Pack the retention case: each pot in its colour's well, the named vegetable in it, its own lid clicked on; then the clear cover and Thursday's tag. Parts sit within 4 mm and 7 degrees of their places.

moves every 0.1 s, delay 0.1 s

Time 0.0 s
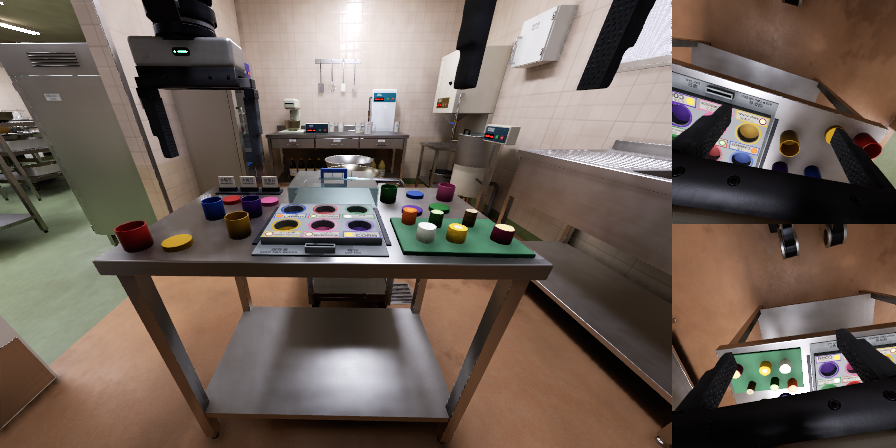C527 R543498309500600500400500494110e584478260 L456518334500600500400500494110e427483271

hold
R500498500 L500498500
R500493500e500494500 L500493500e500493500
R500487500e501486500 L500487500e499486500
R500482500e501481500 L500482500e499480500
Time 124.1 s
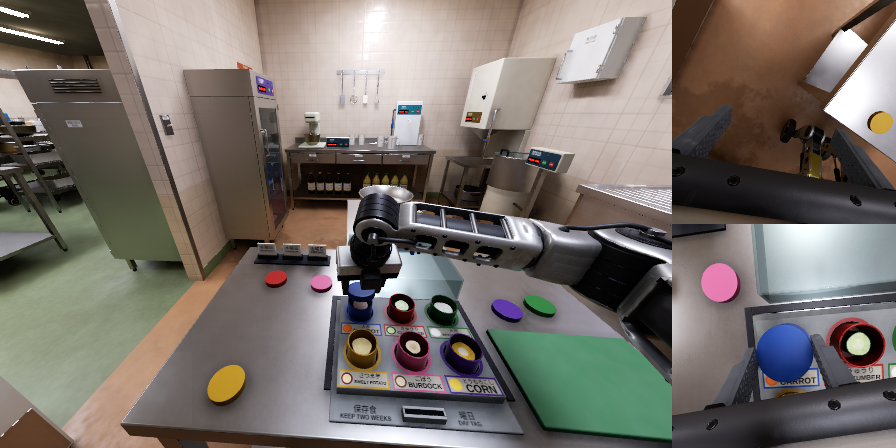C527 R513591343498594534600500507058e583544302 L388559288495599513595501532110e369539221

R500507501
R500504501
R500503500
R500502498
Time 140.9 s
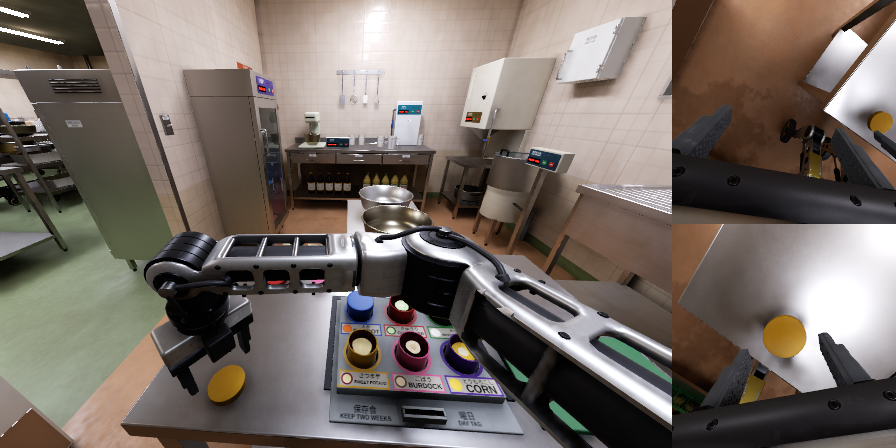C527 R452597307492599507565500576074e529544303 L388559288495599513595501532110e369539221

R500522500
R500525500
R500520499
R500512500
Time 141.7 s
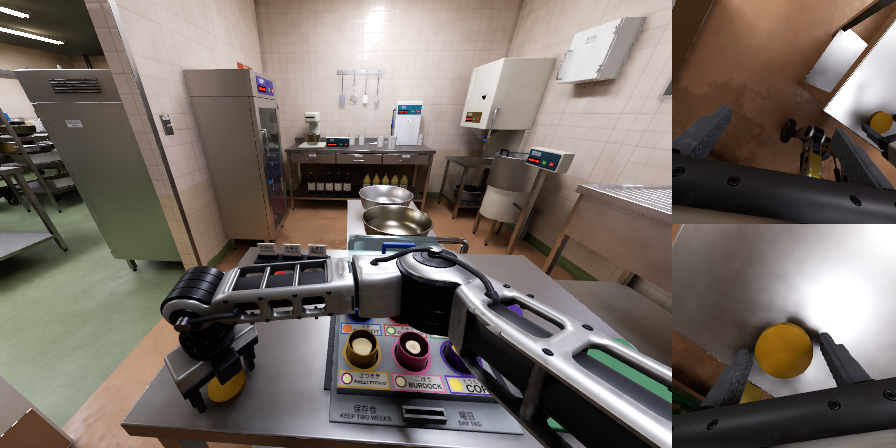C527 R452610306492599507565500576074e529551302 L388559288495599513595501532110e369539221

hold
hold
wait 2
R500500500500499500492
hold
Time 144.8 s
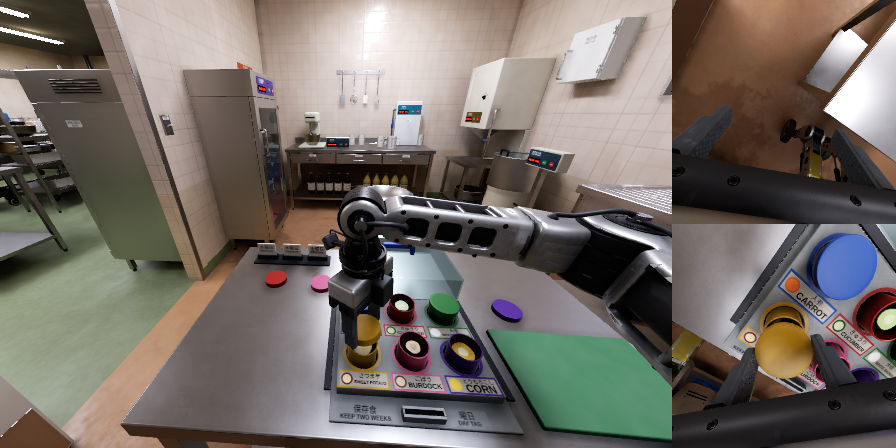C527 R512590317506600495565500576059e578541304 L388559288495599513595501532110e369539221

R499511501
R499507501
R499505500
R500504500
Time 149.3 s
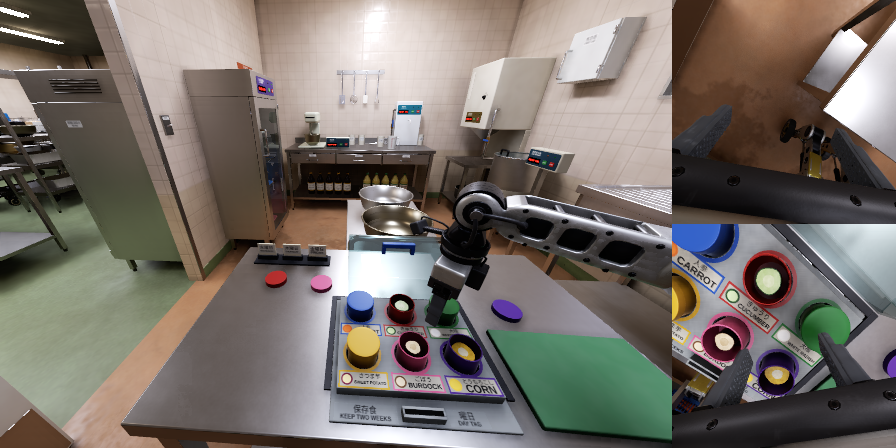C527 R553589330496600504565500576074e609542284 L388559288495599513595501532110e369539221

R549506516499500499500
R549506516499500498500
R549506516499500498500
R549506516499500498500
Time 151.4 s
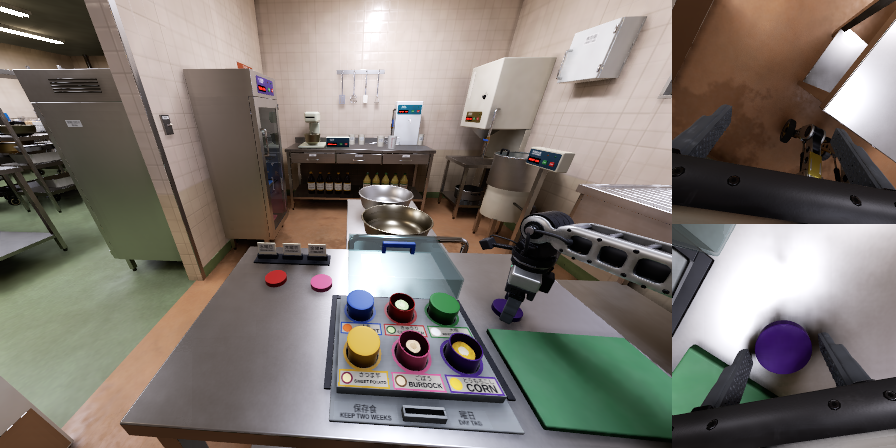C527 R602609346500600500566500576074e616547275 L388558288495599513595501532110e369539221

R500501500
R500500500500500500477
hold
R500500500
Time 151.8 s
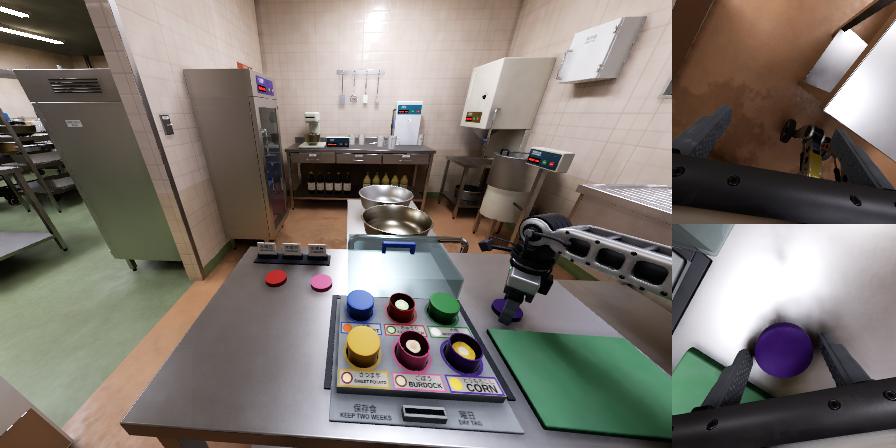C527 R601609346500600500566500576069e616547276 L388558288495599513595501532110e369539221

hold
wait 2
R500493500
R498486498
R487481490499500499500e503491497
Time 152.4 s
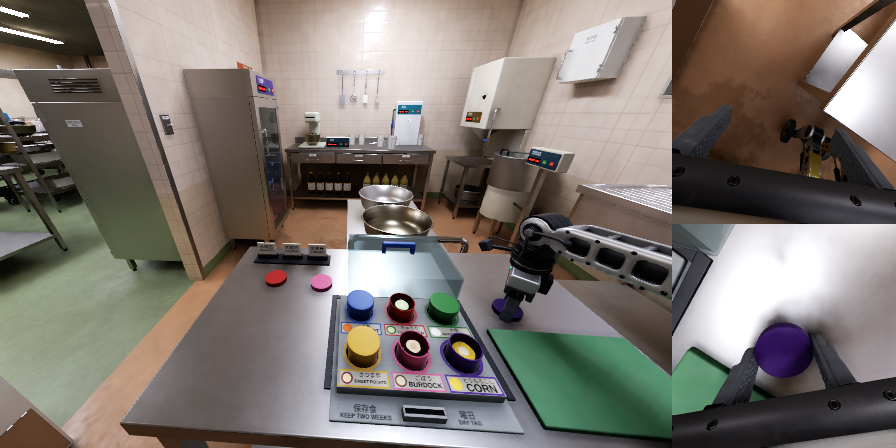C527 R601607346500600500565500576058e616546275 L388558288495599513595501532110e369539221

R474479482498500498500e504490495
R465479476497500497500e503493496
R461482472496500497500e502494498
R460483471496500497500
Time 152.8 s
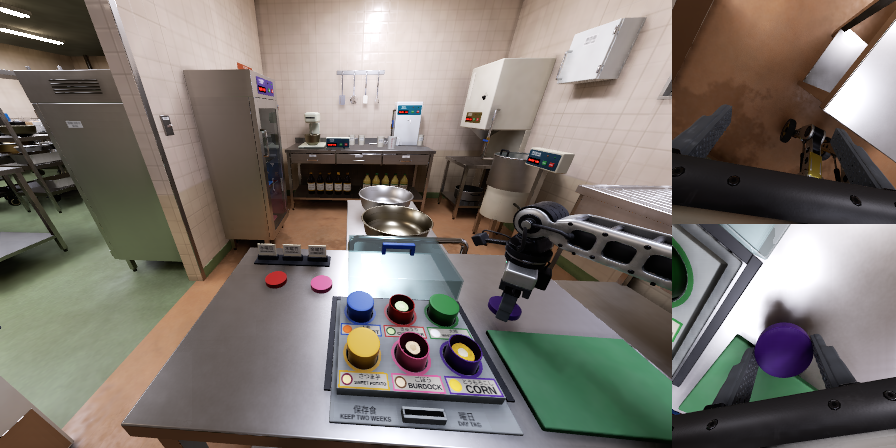C527 R591600339503600498565499576058e617544274 L388559288495599513595501532110e369540221

R459484471496500497500
R458484471497500496500
R459484471497500496500
R461485472496500497500
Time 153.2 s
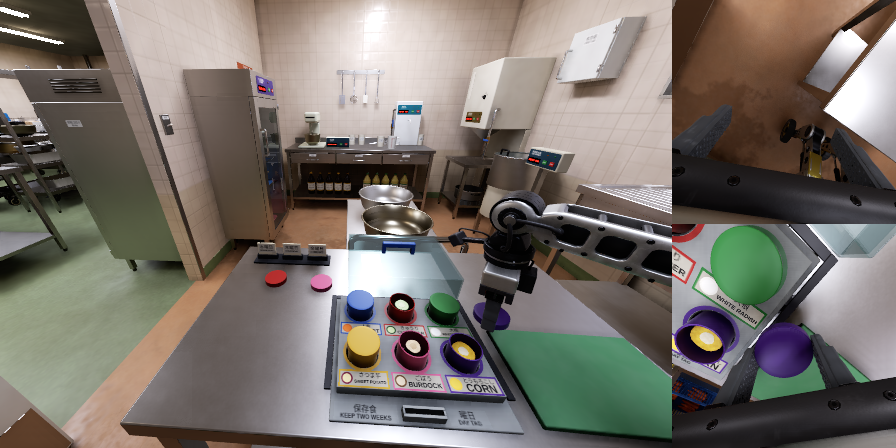C527 R573592326509599493565499576058e616541276 L388558288495599513595501532110e369539221

R465488475496500498500
R475494482498500498500
R485498489
R493500495499500500500
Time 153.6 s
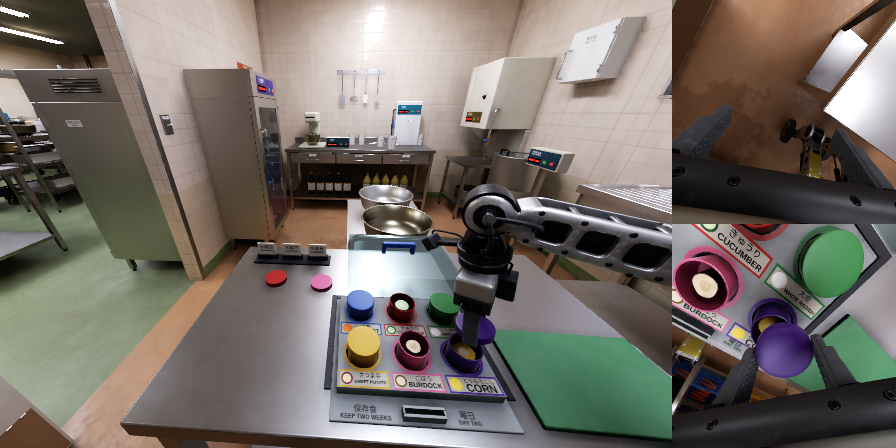C527 R559587316513599490565499576058e611540282 L388558288495599513595501532110e369539221

R498500499
hold
hold
R499503501
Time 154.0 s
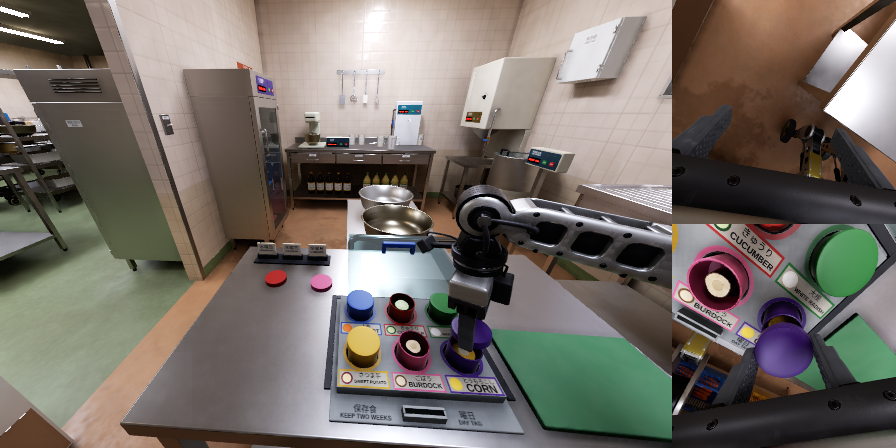C527 R557587314514598489565500576058e610540283 L388558288495599513595501532110e369539221

R499507501
R499512501
R499514501
R499511501
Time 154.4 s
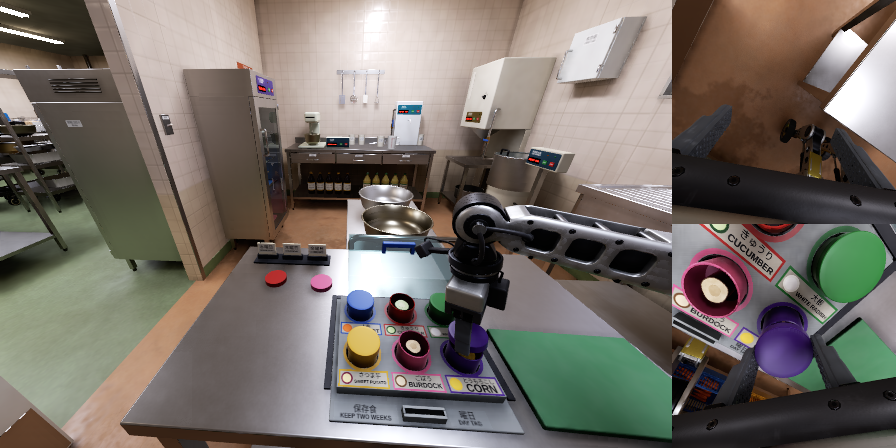C527 R557592315514598489565500576058e610542283 L388558288495599513595501532110e369539221

R499507501
R499505500
R500503499
R501502499
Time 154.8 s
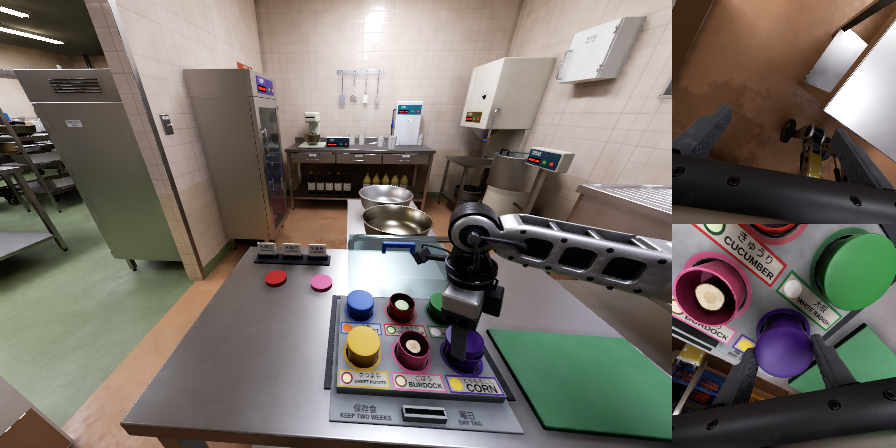C527 R556594315513598489565500576058e610543283 L388558288495599513595501532110e369539221

R503501498
R503500498
R503500498
R502500499502500502500
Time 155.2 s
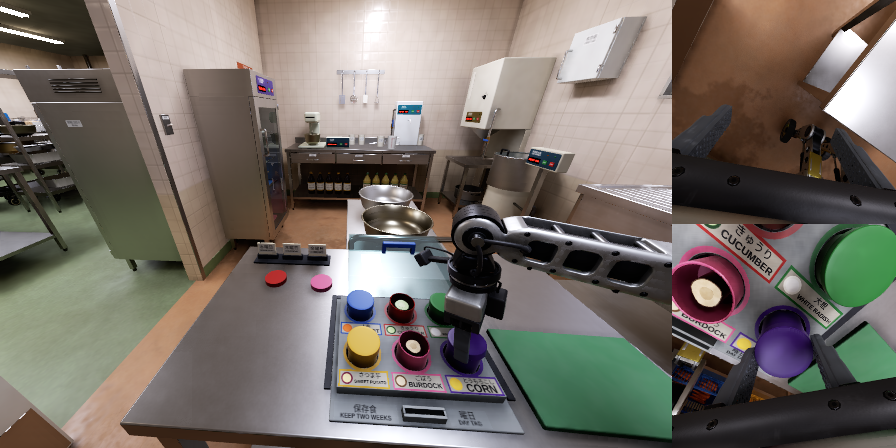C527 R557595314513598489565500576058e611543282 L388558288495599513595501532110e369539221

R501501499504500504500
R500503499504500505500
R500504500504501505500
R499504500505500505500
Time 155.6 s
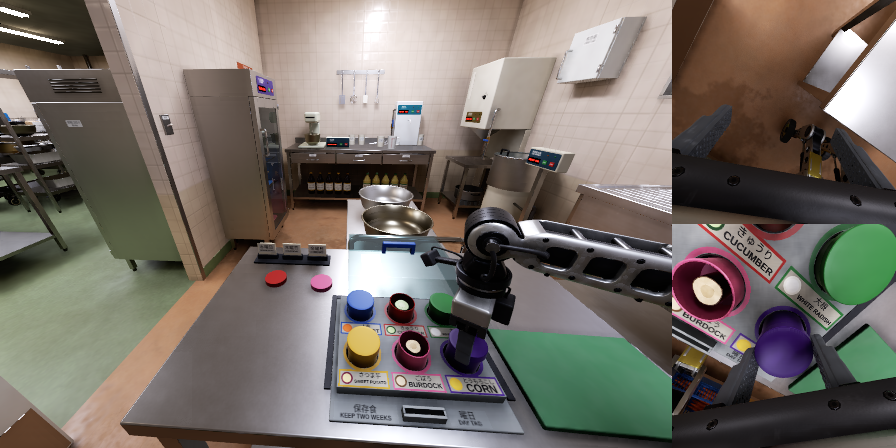C527 R557596314506600495566500575058e614544278 L388558288495599513595501532110e369539221

R499503501505500506500
R500502501503500504500
R500501500501500502500
hold
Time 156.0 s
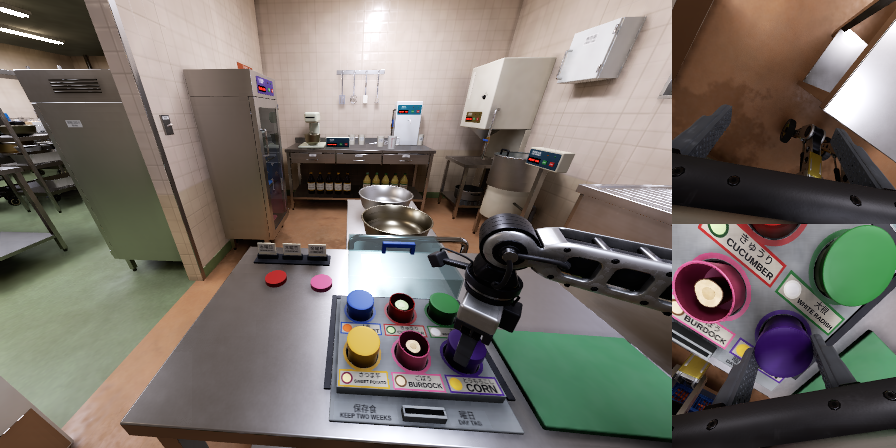C527 R557597314500600500566500575058e617544274 L388558288495599513595501532110e369539221

hold
R500503500
R500506500
R500507500
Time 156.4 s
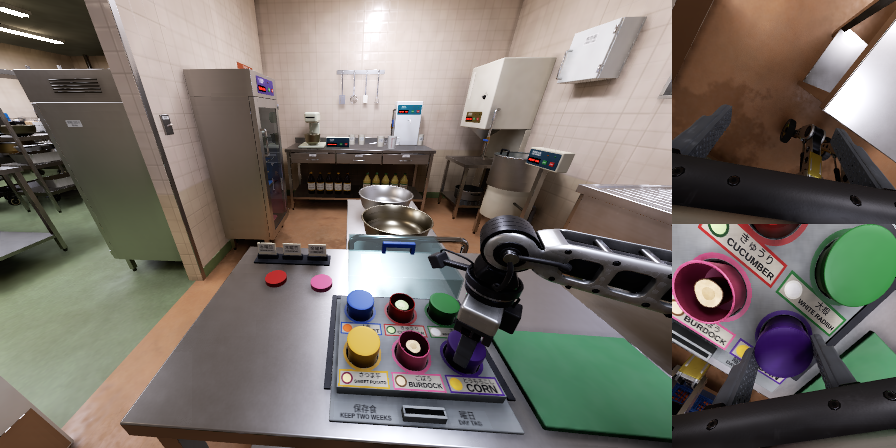C527 R557597314500600500566500575058e617544274 L388558288495599513595501532110e369539221

R500509500
R501511500
R501512500
R501512499
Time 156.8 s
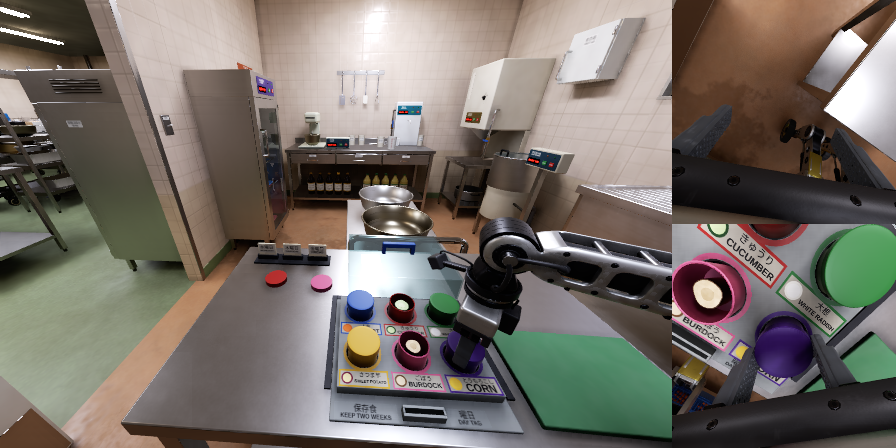C527 R557598315500600501566499575058e617545274 L388558288495599513595501532110e370539222

R501511499
R501507500
R500503500499500500511
R500502500
hold
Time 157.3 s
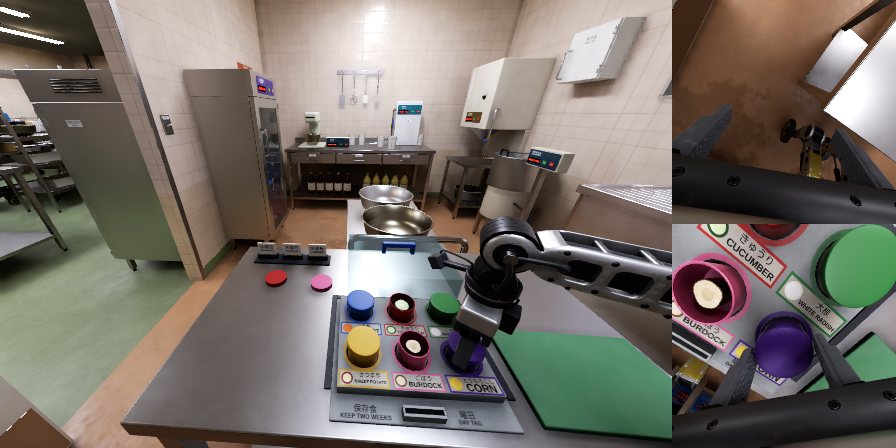C527 R557598314500600500566500575069e617545274 L388558288495599513595501532110e369539221

R500499500
hold
hold
hold
R500493500
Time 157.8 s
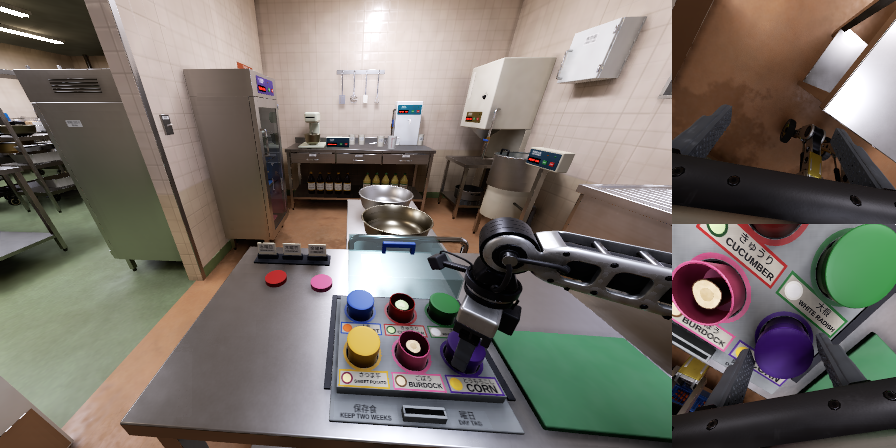C527 R557598314500600500566500575069e617545274 L388558288495599513595501532110e369539221

R500484501e500491501
R502470503
R504459505
R505454507
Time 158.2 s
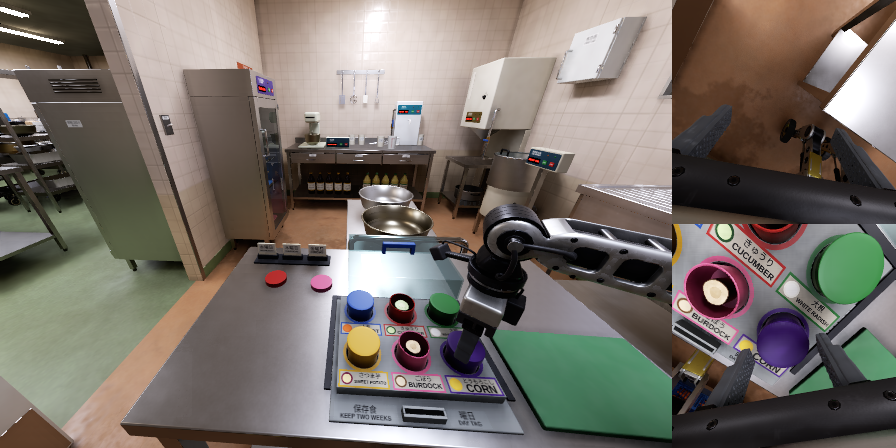C527 R557591315500600500566500575069e617542274 L388558288495599513595501532110e369539221

R505456508
R504467506
R503479504
R502491502
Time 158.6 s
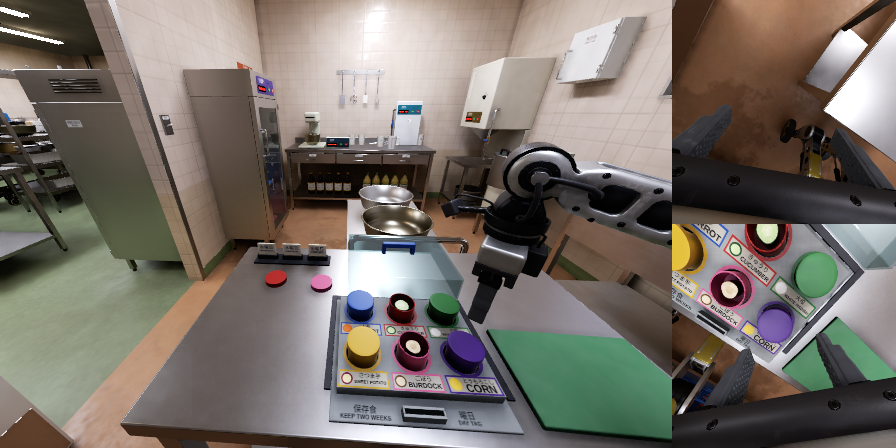C527 R559573318500600500566500576069e615536276 L388558288495599513595501532110e369539221

R500498501
hold
hold
hold
B500500495
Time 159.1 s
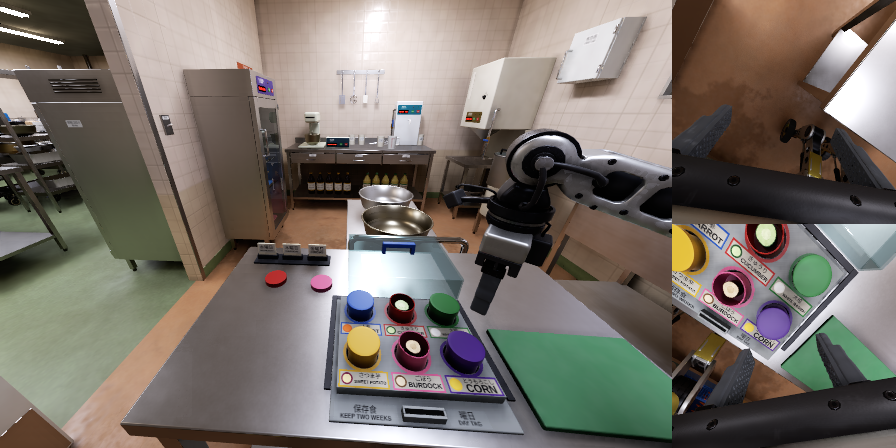C527 R560570318500600500566500575069e615536277 L388558288495599513595501532110e369539221

R500500500 B500500485
B500500474
R501500500 L501500501 B500500464
B500500454
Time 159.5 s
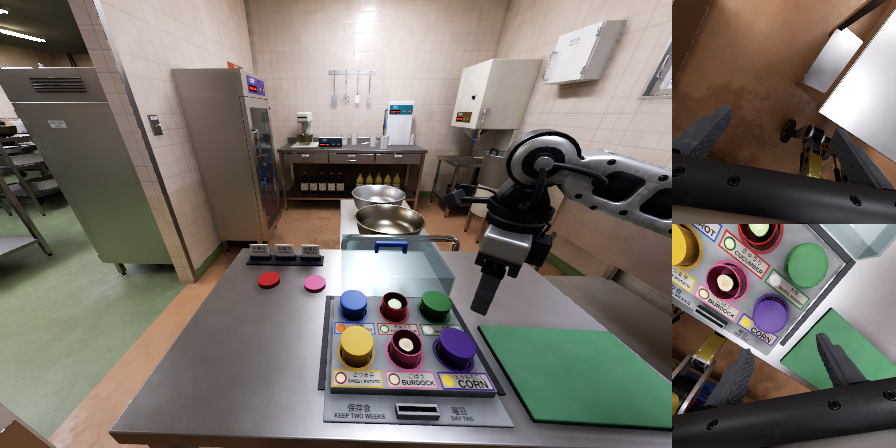C527 R560570318500600500566500575069e615536277 L388558288495599513595501532110e369539221

R501500500 B500500446
B500500439
R501500499 B500500433
L501500501 B500500428
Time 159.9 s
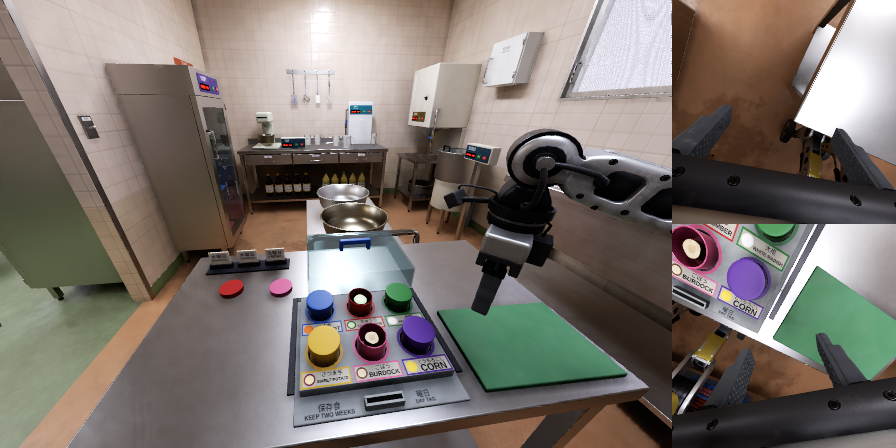C527 R560570318500600500566500575069e615536276 L388558288495599513595501532110e369539221

B500500424
B500500422
B500500422
B500500424
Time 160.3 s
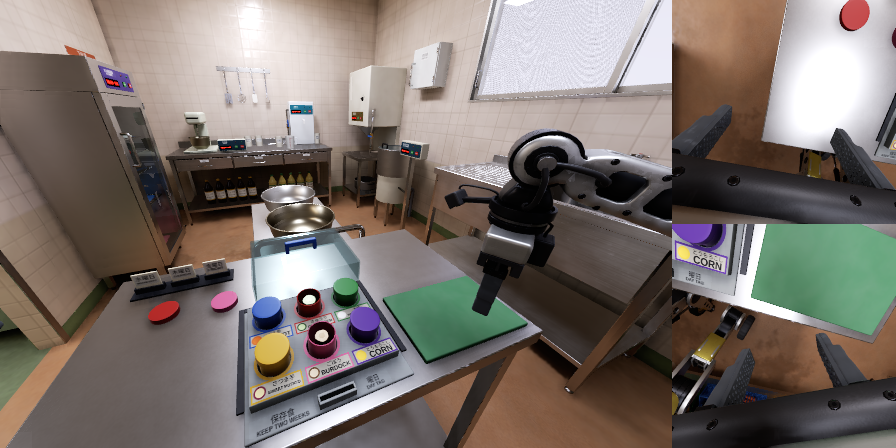C527 R560570318500600500566500575069e617536273 L389558288495599513595501532110e369539226

B500500426
B500500429
B500500435
B500500442
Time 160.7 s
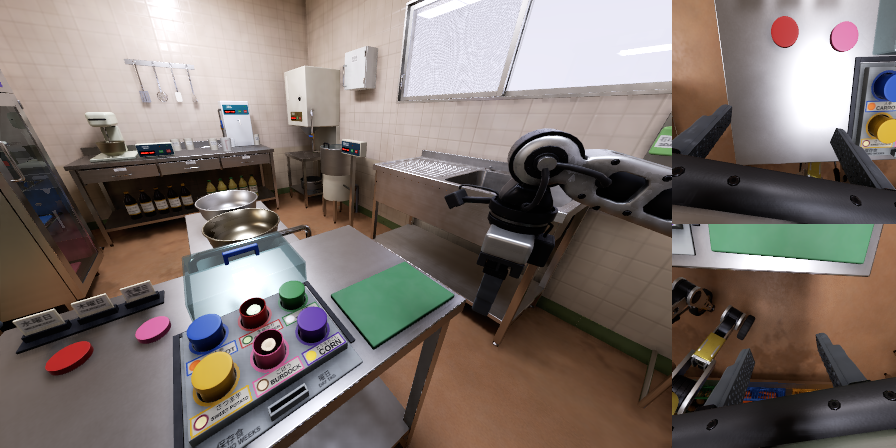C527 R560570318500600500566500575069e617536273 L389558288495599513595501532110e369539225

L499500499 B500500449
B500500458
R499500500 B500500468
B500500478
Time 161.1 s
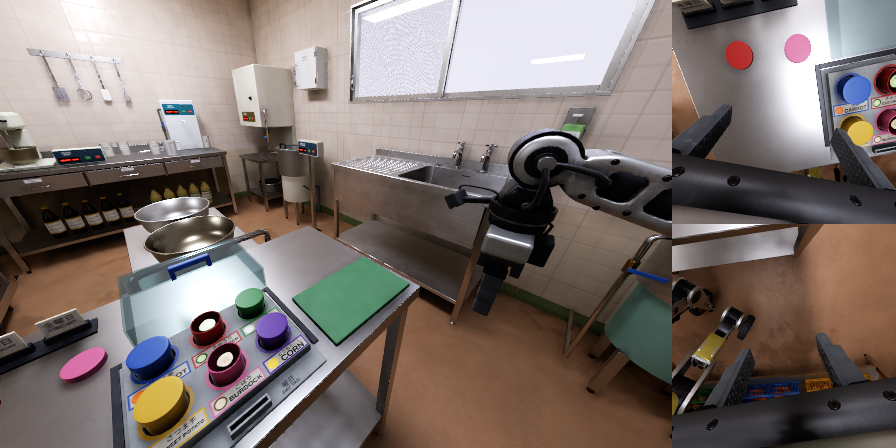C527 R560570318500600500566500575069e616536275 L388558288495599513595501532110e369539223

R499500501 B500500488
L499500499
hold
hold
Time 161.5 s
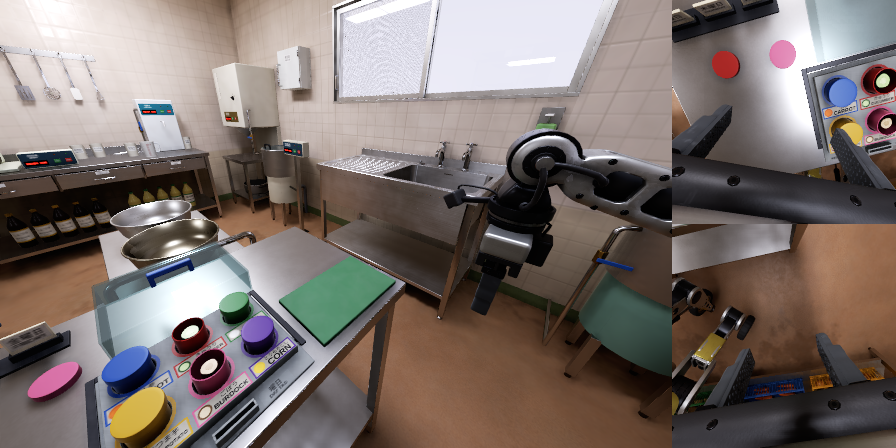C527 R560570318500600500566500575069e615536276 L388558288495599513595501532110e369539221

hold
hold
L495505500499500500464
L488512499
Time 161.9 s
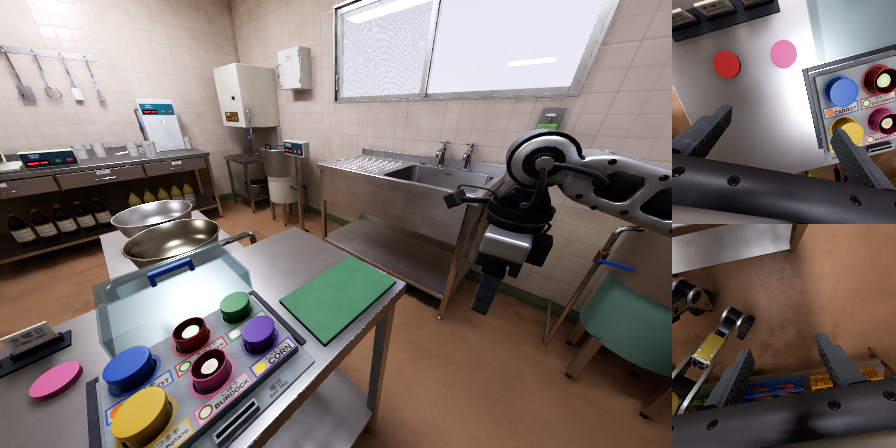C527 R560570318500600500566500575069e615536277 L387559288495599513595501532108e369540221

L478522499498501499500
L470530498496501498500
L464535498496501499500
L462538498496501499500
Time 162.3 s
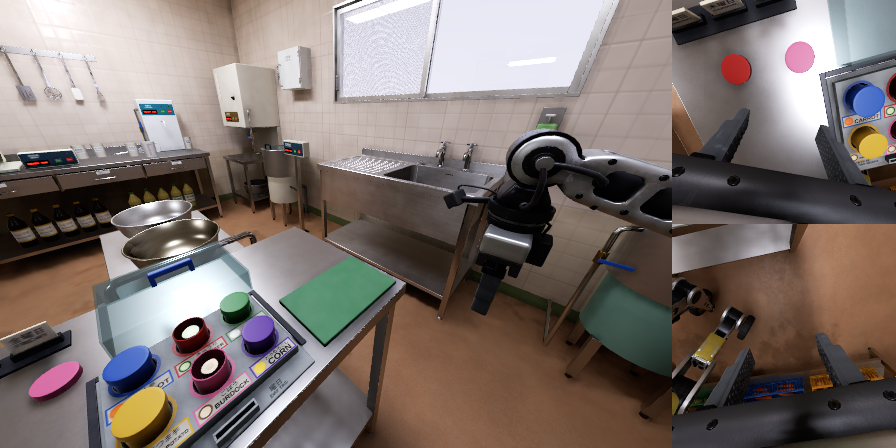C527 R560570318500600500566500575069e615536277 L375571287497600508595500531074e370541215

L462539498496501499500
L462538499496501499500
L464537498496501499500
L469535498497501499500
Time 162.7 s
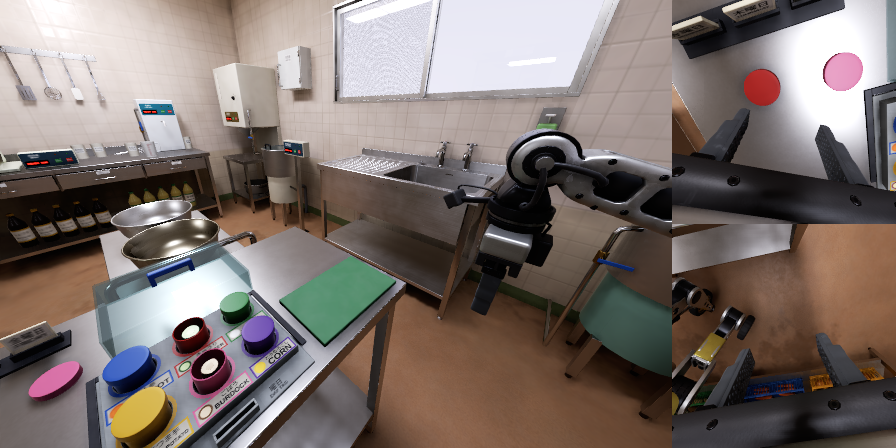C527 R560570318500600500566500575069e615536277 L360586286499600502596500530074e370541214

L479526499498501500500
L488516500
L495508500
hold
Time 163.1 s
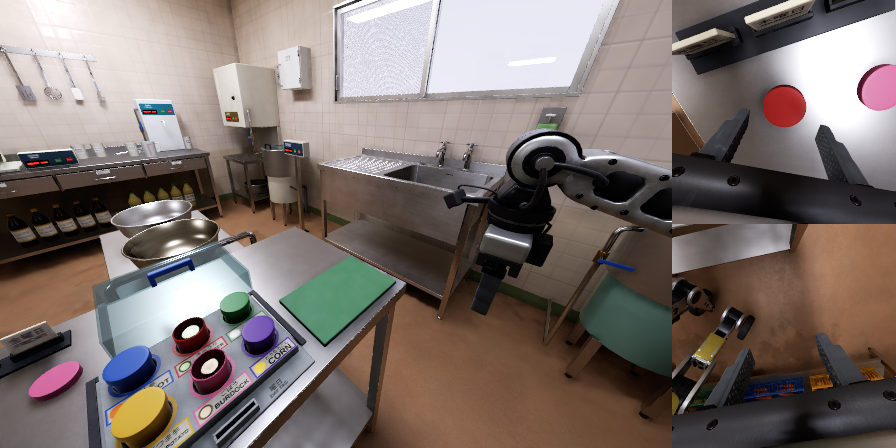C527 R560570318500600500566500575069e615536277 L352597286500600499596501528074e370541216

hold
hold
L500504501
L500509501
L501516500
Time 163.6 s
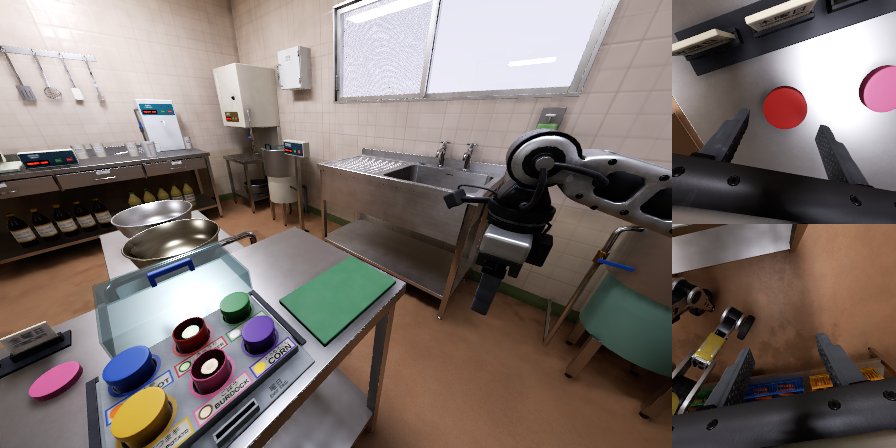C527 R560570318500600500566500575069e615536277 L352598286499600500596501528074e370541216

L501521500500500499500
L500521500
L500517500
L500511500
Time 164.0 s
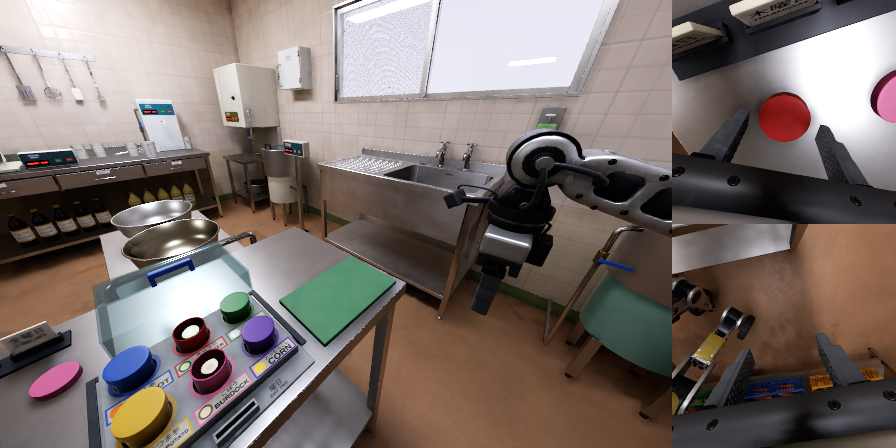C527 R560570318500600500566500575069e615536277 L352606286500600499596500529074e370541217

L500507501
L500504500
L500502500
hold
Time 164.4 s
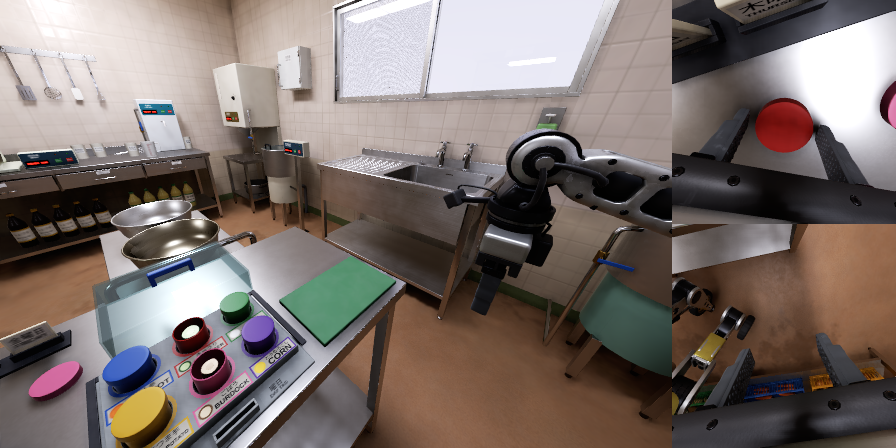C527 R560570318500600500566500575069e615536277 L352609286500600500596500528074e370541218

hold
L500500500500500500477
hold
hold
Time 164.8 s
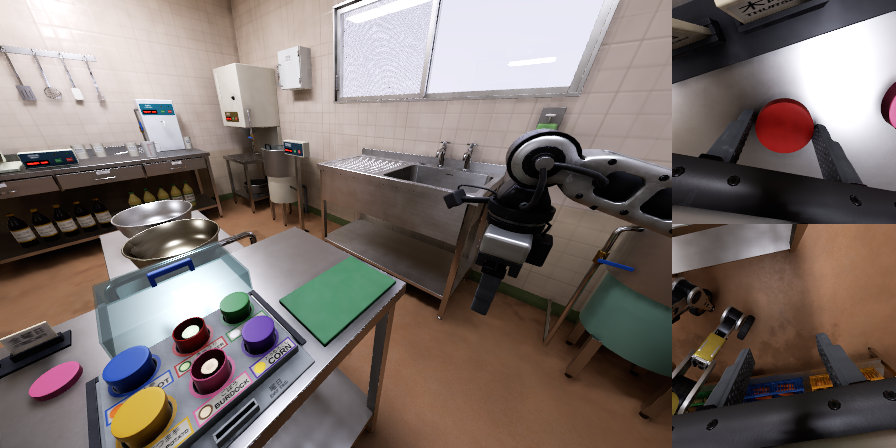C527 R560570318500600500566500575069e615536277 L352610286500600500596500528058e370541218

hold
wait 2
L500493500
L501484500
L506472503
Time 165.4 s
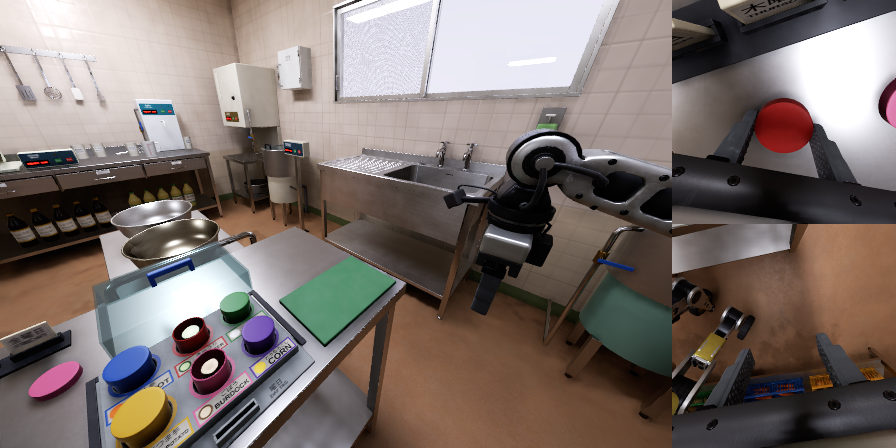C527 R560570318500600500566500575069e615536277 L352607286500600500596500529058e370541217

L514465507499500500500
L526467513498500500500
L537474519497500499500
L544484522496500499500
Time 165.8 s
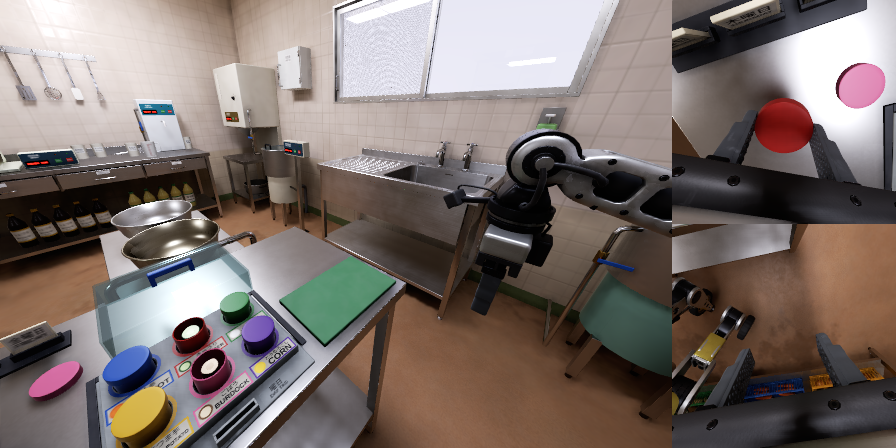C527 R560570318500600500566500575069e615536277 L361594290500600498596500529058e370540219

L547492524496500499500
L547496524497500498500
Re500500499 L547496524497500498500e503494534
Re499500500 L548497523497500499500e505492537
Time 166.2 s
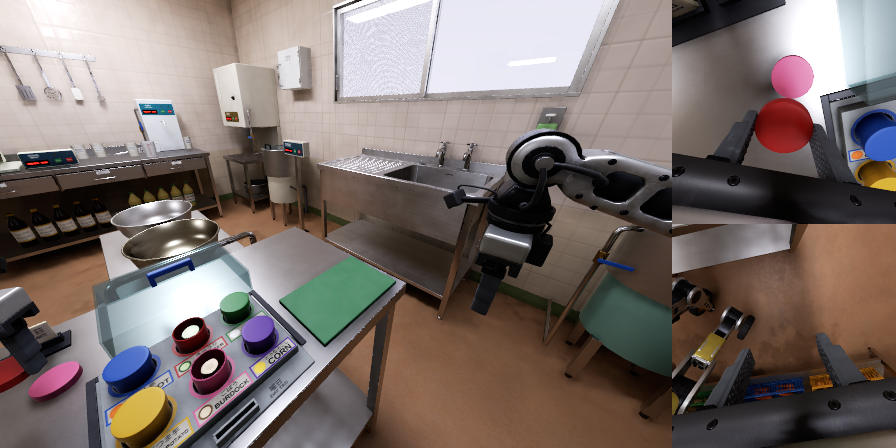C527 R560571318500600500566500575069e615536277 L384590302502600492596500529058e370540236

L548496524497500499500
L547496524497500499500
L547496524497500498500
L548496524497500498500
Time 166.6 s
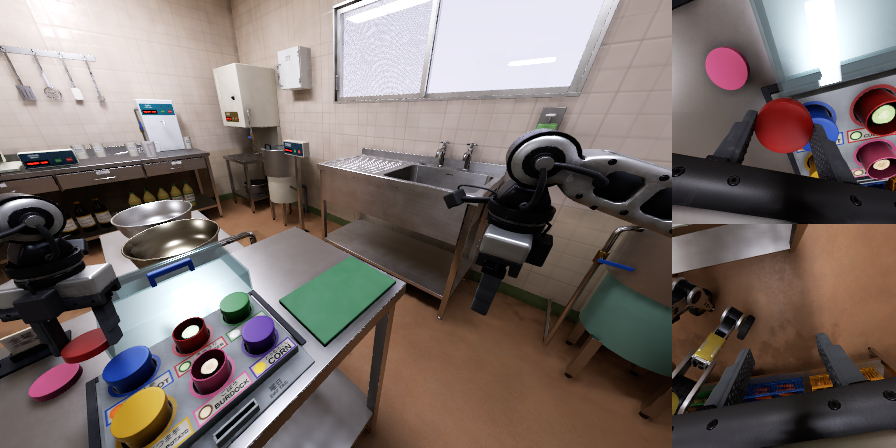C527 R560570318500600500566500575069e615536277 L402588311503599488596501528058e373537249

L547497523497500499500
L545498522498500499500e522493538
L540498520498500499500
L529500515
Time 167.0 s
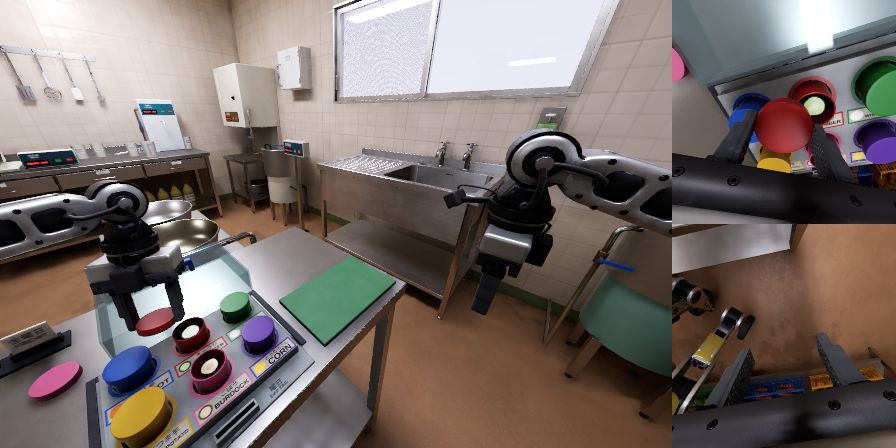C527 R560570318500600500566500575069e615536277 L423587321505598483596500528058e381535267

L517503509499500499500
L507502504
hold
hold
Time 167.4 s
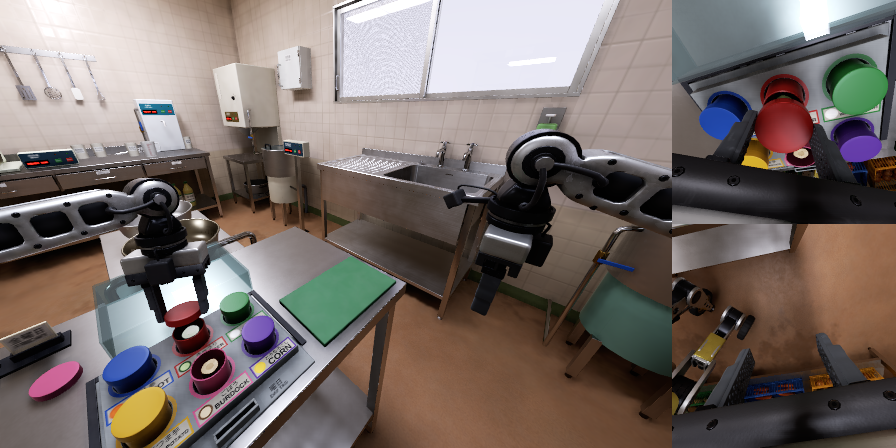C527 R560570318500600500566500575069e615536277 L429588324506598482596500529058e387535274

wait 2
L500503500
L499507500
L499512500
L499514500501500500500
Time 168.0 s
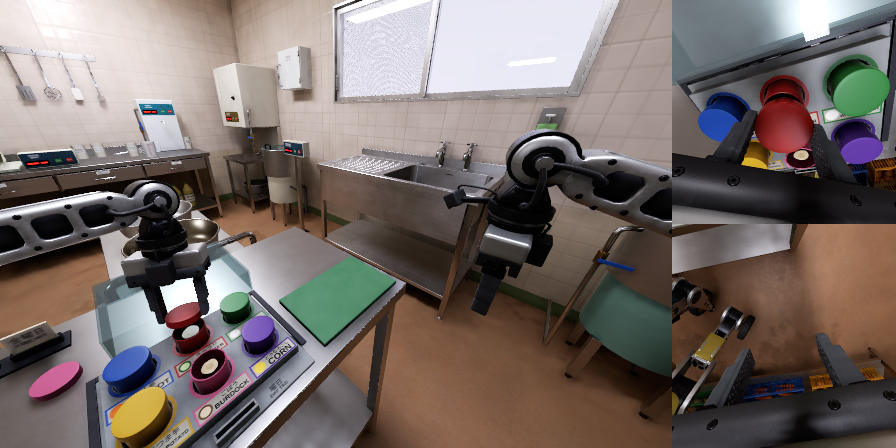C527 R560570318500600500566500575069e615536277 L429590324506598482596500529058e387536274

L499511500
L499507500
L500504500
L500503500
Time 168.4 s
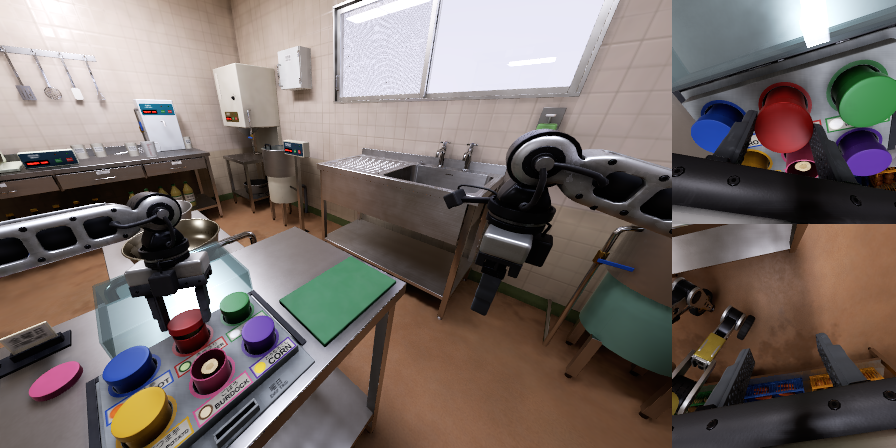C527 R560570318500600500566500575069e615536277 L429594324506598483596500528058e386537274

L500502498
L501501497
L501500497
L501500497
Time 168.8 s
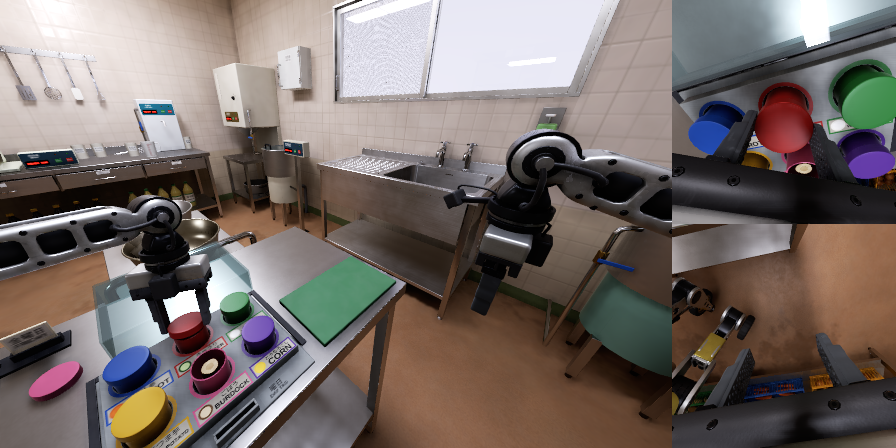C527 R560570318500600500566500575069e615536277 L429595324506598483596500529058e386537273

L501501498503500501500
L500502499506500502500
L500503499506500502500
L500503500505500502500
